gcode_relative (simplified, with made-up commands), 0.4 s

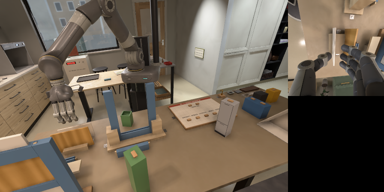R 573 -252 168, 13 6 -99, 91 40 14, 26, tips 0 -26 176, 30 24 178, 0 23 178, -30 23 178. Base. Camera 1051 260 554, -86 -19 -47, -16 98 -9

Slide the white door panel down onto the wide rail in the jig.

G91 G1 X1.0 Y-0.3 Z-16.0 A0.0 B0.0 C0.0 S25.3
